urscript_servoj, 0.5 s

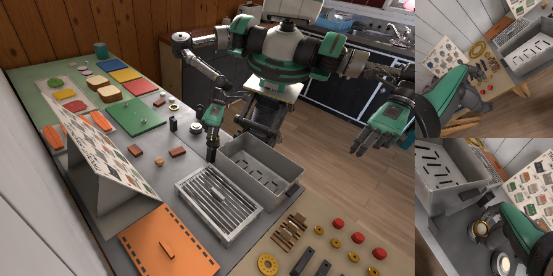R joints 89 45 -96 118 43 -68 73, 497 -73 44, 1 0 -100, 98 17 1, 41, tips 14 17 124, 24 72 125, 6 74 125, -10 43 56, -22 42 51. L joints 87 91 -62 110 93 -69 4, 476 397 235, 0 0 -100, -97 26 0, 64, tips 15 -7 125, 24 -86 126, 6 -86 125, -10 -40 66, -22 -39 59. Torso joints 229. Base. Camera 1134 233 638, -67 -36 -65, -52 85 7
servoj([1.5621, 0.7929, -1.6730, 2.0511, 0.7524, -1.1817, 1.2703]) # right
rq_move(147) # right
set_thumb([0.014, 0.017, 0.124]) # right
set_index([0.024, 0.072, 0.125]) # right
set_middle([0.006, 0.074, 0.125]) # right
set_ring([-0.010, 0.043, 0.056]) # right
set_little([-0.022, 0.042, 0.051]) # right
servoj([1.5186, 1.5921, -1.0739, 1.9114, 1.6279, -1.2118, 0.0733]) # left
rq_move(84) # left
set_thumb([0.015, -0.007, 0.125]) # left
set_index([0.024, -0.086, 0.126]) # left
set_middle([0.006, -0.086, 0.125]) # left
set_ring([-0.010, -0.040, 0.066]) # left
set_little([-0.022, -0.039, 0.059]) # left
set_torso([0.229])
set_base([0.000, 0.000, 0.0000])

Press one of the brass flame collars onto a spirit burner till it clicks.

servoj([1.5622, 0.7929, -1.6737, 2.0514, 0.7572, -1.1832, 1.2690]) # right
rq_move(118) # right
set_thumb([0.014, 0.011, 0.124]) # right
set_index([0.024, 0.080, 0.125]) # right
set_middle([0.006, 0.081, 0.125]) # right
set_ring([-0.010, 0.042, 0.057]) # right
set_little([-0.021, 0.041, 0.052]) # right
rq_move(83) # left
set_thumb([0.015, -0.006, 0.124]) # left
set_ring([-0.010, -0.040, 0.065]) # left
set_little([-0.021, -0.039, 0.059]) # left
set_base([0.000, 0.000, 0.0001])
